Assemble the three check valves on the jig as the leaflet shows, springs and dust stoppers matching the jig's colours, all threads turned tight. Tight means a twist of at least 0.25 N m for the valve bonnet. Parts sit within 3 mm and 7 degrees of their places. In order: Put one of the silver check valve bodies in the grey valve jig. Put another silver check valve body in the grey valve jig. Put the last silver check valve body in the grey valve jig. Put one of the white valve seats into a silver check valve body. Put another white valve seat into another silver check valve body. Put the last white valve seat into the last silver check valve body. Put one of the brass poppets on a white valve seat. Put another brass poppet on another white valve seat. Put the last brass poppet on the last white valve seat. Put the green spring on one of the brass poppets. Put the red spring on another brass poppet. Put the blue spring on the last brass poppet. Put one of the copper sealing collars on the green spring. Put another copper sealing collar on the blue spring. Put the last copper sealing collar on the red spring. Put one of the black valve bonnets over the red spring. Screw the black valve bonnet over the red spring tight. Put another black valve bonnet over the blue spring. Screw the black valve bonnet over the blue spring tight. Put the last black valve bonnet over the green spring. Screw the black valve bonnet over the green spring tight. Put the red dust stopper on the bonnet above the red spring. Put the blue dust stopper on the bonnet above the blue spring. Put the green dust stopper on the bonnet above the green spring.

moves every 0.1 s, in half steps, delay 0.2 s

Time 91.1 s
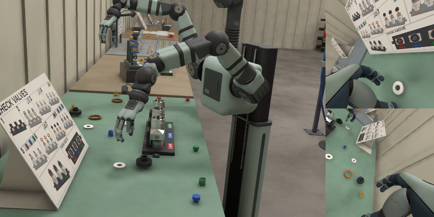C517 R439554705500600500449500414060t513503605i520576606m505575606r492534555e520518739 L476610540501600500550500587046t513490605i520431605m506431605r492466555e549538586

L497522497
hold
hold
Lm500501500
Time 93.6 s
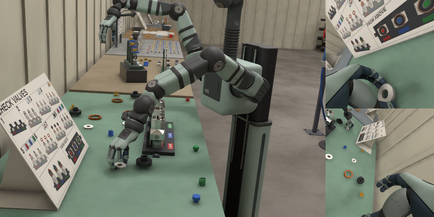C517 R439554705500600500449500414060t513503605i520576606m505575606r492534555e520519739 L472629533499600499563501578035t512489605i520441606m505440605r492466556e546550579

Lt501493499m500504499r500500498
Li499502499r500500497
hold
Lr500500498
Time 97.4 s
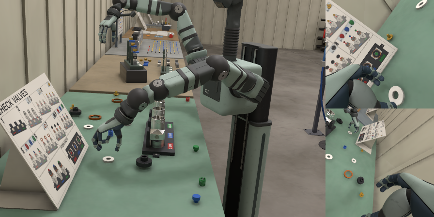C517 R439554705500600501449500414060t513503605i520576606m505575606r492534555e520518739 L463620544500600500599500489046t513490604i520431606m505431605r492466555e549555572

L502512501501500503500
L502522501500498504500
L502534501500498504500
L502538501500500504500
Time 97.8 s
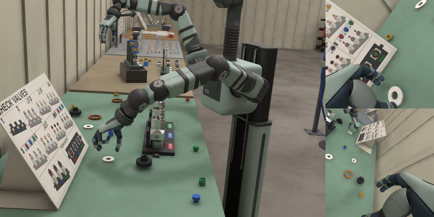C517 R439554705500600501449500414060t513503605i520576606m505575606r492534555e520518739 L463621545499600500599501489046t513490604i520431606m505431605r492466555e550556572

L504532502
L504518502
L502508501
Lt500497500i500502500m500502500
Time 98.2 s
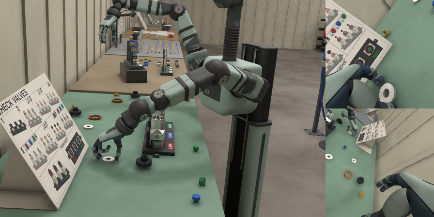C517 R439554705500600501449501414060t513503605i520576606m505575606r492534555e520518739 L462629545497600500599503490046t513490604i520431606m505431605r492466555e549559570

Lt500494500i500505500m500505500
hold
Li500505500m500505500
Li500506500m500505500
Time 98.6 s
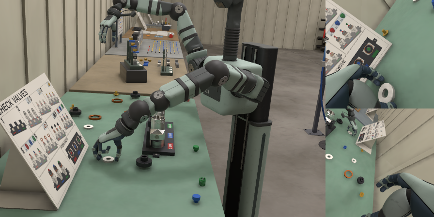C517 R439554705500600500449500414060t513503605i520576606m505575606r492534555e520518739 L462629545497600500599503490044t512490604i520433606m505433605r492466555e549560570

Li500506500m500505500
Lt500495500i500506500m500505500
Lt500498500i500506500m500505500
Li500502500m500501500
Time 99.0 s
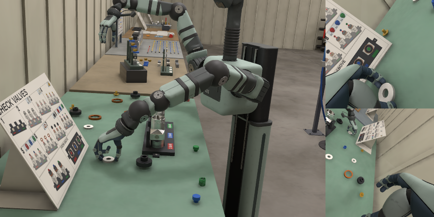C517 R439554705500600500449500414060t513503605i520576606m505575606r492534555e520519739 L462629545497600500599503490037t513489604i520440606m505439605r492466555e549560570

L504506502t500494500i499502499r500500499
Lm500500499r500500498
Lt501492500i500502499m500502499
Lr500500498
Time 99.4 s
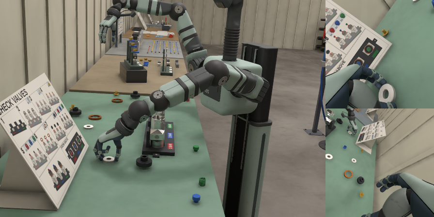C517 R439554705500600500449500414060t513503605i520576606m505575606r492534555e520519739 L462629545497600500599503490035t512490604i520443606m505441605r492466555e549560570

hold
hold
L502496501i499503500r500499498
L504482502
L510450507
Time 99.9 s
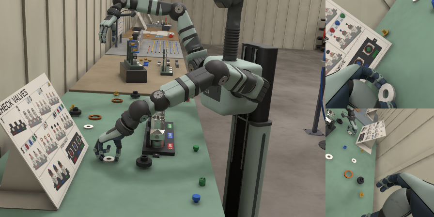C517 R439554705500600500449500414060t513503605i520576606m505575606r492534555e520519739 L462629545497600500599503490034t512489605i520442605m505441605r492466552e549560570

L522420514
L543406532500500500500
L562408547501500498500
L572414556
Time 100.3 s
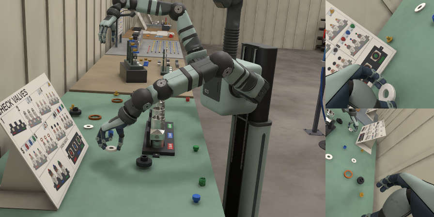C517 R439554705500600501449501414060t513503605i520576606m505575606r492534555e520518739 L465617547497600500599503490034t512488605i520442606m505441605r492465551e553552571

L575420557499500497500
L581426560e583434526
L582430562500500496500e587444525
L584438563e585452531
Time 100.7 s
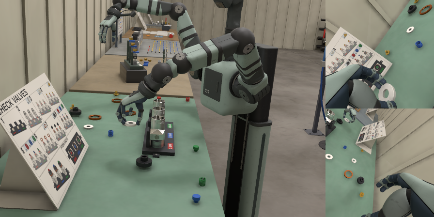C517 R439554705500600501449501414060t513503605i520576606m505575606r492534555e520519739 L481599559497600500599503490034t513488605i520442606m505441605r492465551e569532576

L582448562e579462533
L561478545e556480521
L536504527e526494505
L515510511502500496500e507500499
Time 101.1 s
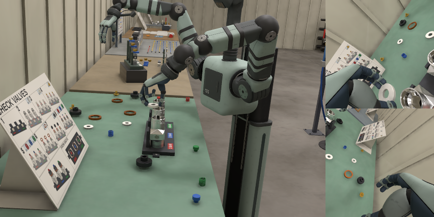C517 R439554705500600500449500414060t513503605i520576606m505575606r492534555e520519739 L499587573498600500599502490034t513488605i520442606m505441605r492465551e589521582

hold
L502500501
R504498502
hold
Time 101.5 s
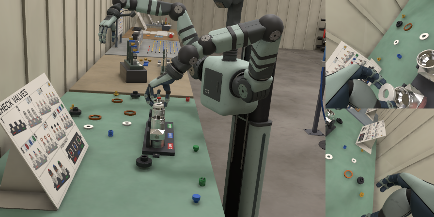C517 R439555705500600501449501414060t513503605i520576606m505575606r492534555e520519739 L501589575500600501600500490034t513488605i520442606m505441605r492465551e593521583

hold
L504516502498500504500
L507532503499500506500
L507536503499500506500
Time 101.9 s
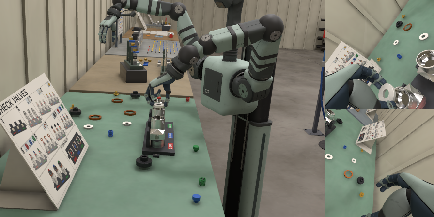C517 R439554705500600500449500414060t513503605i520576606m505575606r492534555e520519739 L502589575500600500600500490034t513488605i520442606m505441605r492465551e593521583

L504534500
L504528500
L502520501
L502510501
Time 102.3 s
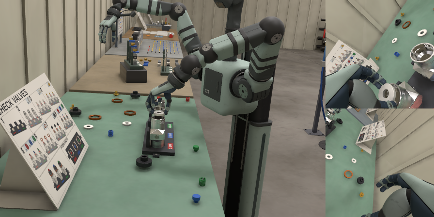C517 R439554705500600501449501414060t513503605i520576606m505575606r492534555e520519739 L502597575496600500599504490034t513488605i520442606m505441605r492465551e593522580

L502502501
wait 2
Lt500497500i500502500m500501500
Lt499500500i500501500m500501500
Lt500501500i500499500m500499500
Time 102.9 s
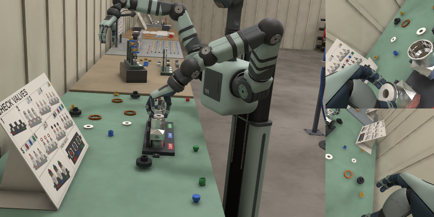C517 R439554705500600501449500414060t513503605i520576606m505575606r492534555e520519739 L502599575496600500599504490034t513488605i520442606m505441605r492465551e593523579

hold
Lt500501500i500498500m500498500
Lt500501500
Lt500504500i500494500m500494500r500500501
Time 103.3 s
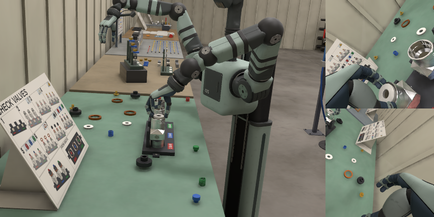C517 R439554705500600501449500414060t513503605i520576606m505575606r492534555e520519739 L502599575496600500599504490037t512490605i520441606m505440605r492465551e593523579

Lt500505500i500490500m500492500r500501503
Lt500503500i500491499m500493500
Lt501500500i500495499r500501503
Lt501498500
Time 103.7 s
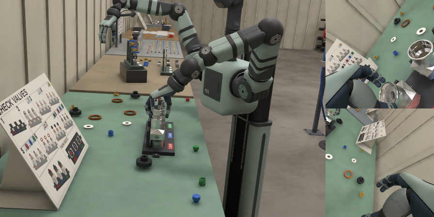C517 R439554705500600501449500414060t513503605i520576606m505575606r492534555e520519739 L502599575496600500599504490045t512493605i520435606m505434605r492465552e593523579

hold
L502490501t500498500r500500501
L502476501
L502464501
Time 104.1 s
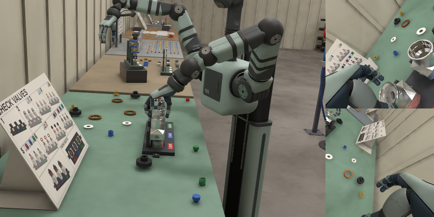C517 R439554705500600501449500414060t513503605i520576606m505575606r492534555e520519739 L502599575496600500599504490049t513492605i520430605m505431605r492466555e593523579

L502460501e516508488
L502466501e516518474
hold
hold
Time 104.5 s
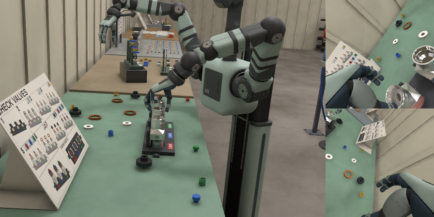C517 R439555705500600500449500414060t513503605i520576606m505575606r492534555e520519739 L502593575496600500599504490048t513491605i520430605m505431605r492466555e595523579

hold
hold
L493506501503500499500t500504500i500496500m500496500
L483516499505500498500t500507500i500493500m500492500
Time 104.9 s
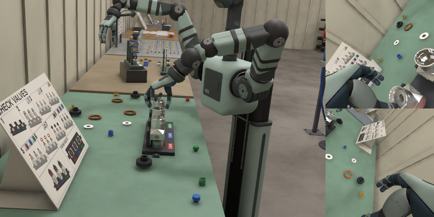C517 R439555705500600501449501414060t513503605i520576606m505575606r492534555e520519739 L502591575496600500599504490048t513491605i520430605m505431605r492466555e596524578

L472526499509500495500t500508500i500492500m500491500
L465530500510500493500
L467526501509500495500
L478520501508500497500
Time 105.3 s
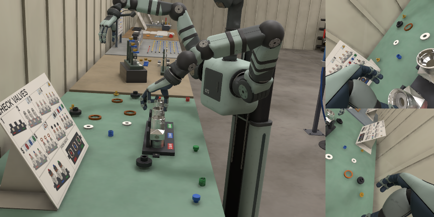C517 R439554705500600501449500414060t513503605i520576606m505575606r492534555e520519739 L499594575499600504600502490061t513497605i520424605m505424605r492466555e591525576

L490518502
L501520503
L504524502
L503524503
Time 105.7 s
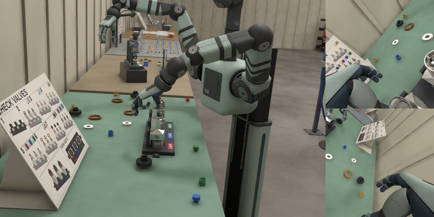C517 R439555705500600501449501414060t513503605i520576606m505575606r492534555e520519739 L493600575502600509599499490066t513500605i520422605m505421605r492466555e583528574

L501520503
L502516501
L504514502
L505514504497500501500
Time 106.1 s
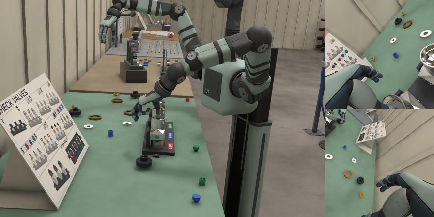C517 R439554705500600501449501414060t513503605i520576606m505575606r492534555e520519739 L493605576502600509600499490066t513500605i520422605m505421605r492466555e582529573

L503510503490500502500
L501504503481500503500
L503498503473500506500
L505496504471500507500t501501499
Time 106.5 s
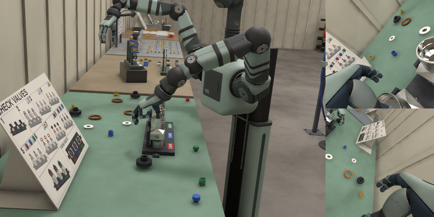C517 R439554705500600501449501414060t513503605i520576606m505575606r492534555e520519739 L493608576501600506600500490066t512500605i520422605m505421605r492466555e581530573

L505498504469500506500
L503498503468500508500
L501498503468500508500
L502498505473502506500
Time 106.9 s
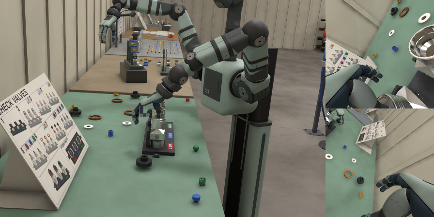C517 R439554705500600501449500414060t513503605i520576606m505575606r492534555e520519739 L493608576497599484599502490066t513500604i520422605m505421605r492466555e580525580

L502496501496500500500
L502494496519500496500t500500501
L502494495531500494500
L502490495531500494500
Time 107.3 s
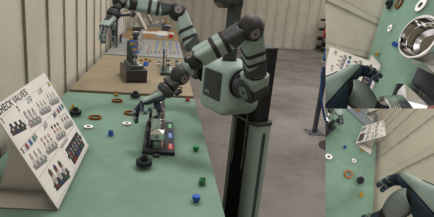C517 R439555705500600500449500414060t513503605i520576606m505575606r492534555e520519739 L493607576493595469599504489066t513500604i520422605m505421605r492466555e578522585

L502480496524500495500
L501470498519500497500
L502466501517500497500
L504466500514500498500
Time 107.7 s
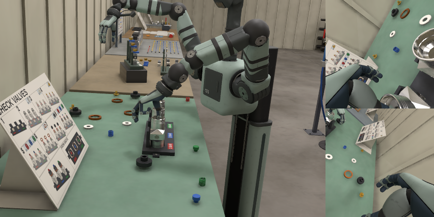C517 R439554705500600501449501414060t513503605i520576606m505575606r492534555e520519739 L493605576498599490599501490066t513500605i520422605m505421605r492466555e581525579

L512470497509500500500
L523474497503500499500
L529476498
L529478500
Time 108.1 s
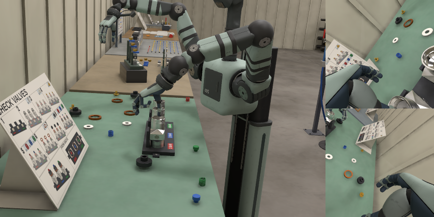C517 R439555705500600500449500414060t513503605i520576606m505575606r492534555e520519739 L494598576499600500599501489066t513500605i520422605m505421605r492466555e585525578

L518486499
hold
hold
L502500501
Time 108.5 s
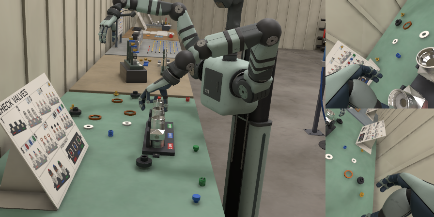C517 R439554705500600500449500414060t513503605i520576606m505575606r492534555e520519739 L499594575500600500599500489066t513500605i520422605m505421605r492466555e591524578

L503498503i500502500m500502500
L495492515t500496500i500505500m500505500
L485488533500502500500t500493500i500505500
L471486561500504500500t500491500i500505500m500505500e469492515
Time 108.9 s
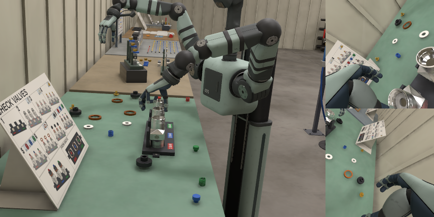C517 R439555705500600501449501414060t513503605i520576606m505575606r492534555e520519739 L499594575500600500599500490066t513500605i520422605m505421605r492466555e591524578

L459484587500506500500t500497500i500505500m500505500
L452488599500508500500t500497500m500505500
L452498603500508500500t500501500i500501500m500501500
L452508603502508501500t500497500i500502500m500501500r500500499
